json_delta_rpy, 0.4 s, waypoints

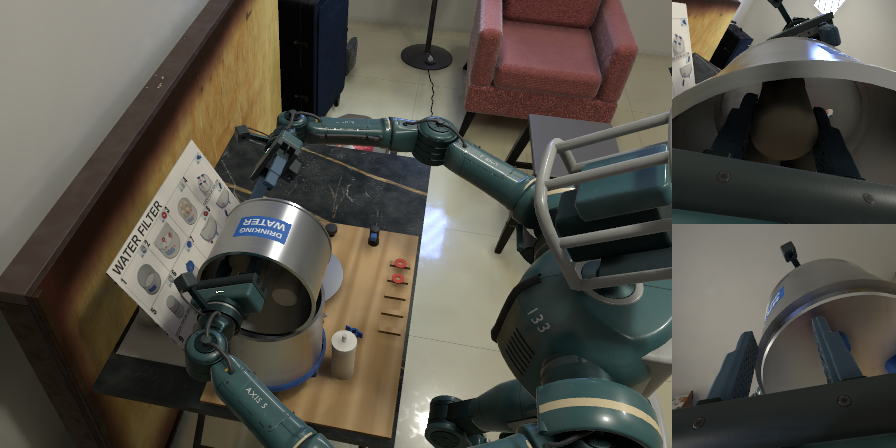R 605 -112 1129, 0 100 3, 52 2 -85, 49. L 605 -3 1078, 3 -100 3, -91 -1 41, 46. Base. Camera 333 682 1836, 12 -72 -69, -98 -20 3

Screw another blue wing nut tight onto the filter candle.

{"right": {"position": {"x": 9.3, "y": 1.5, "z": -29.4}, "rotation": {"roll": -0.2, "pitch": -1.1, "yaw": 0.0}}, "left": {"position": {"x": -0.6, "y": -0.2, "z": 1.2}, "rotation": {"roll": -0.4, "pitch": -0.1, "yaw": -0.3}, "grip": 0.33}, "base": {"forward": 0.1, "left": -0.1, "turn_left": 0.0}}
